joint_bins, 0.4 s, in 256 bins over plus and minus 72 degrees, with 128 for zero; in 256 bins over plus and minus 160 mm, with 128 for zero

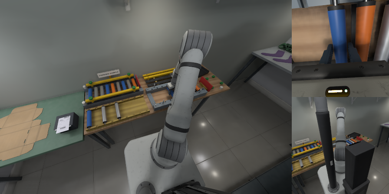R joints 31 41 109 0 30 -34, 497 -265 38, 0 0 -100, 5 -100 0, 37. Torso joints 522. Base. Camera -4 129 740, 59 -17 -79, -28 -96 0

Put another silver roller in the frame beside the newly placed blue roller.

128 127 128 128 129 128 97 128 128 128 128
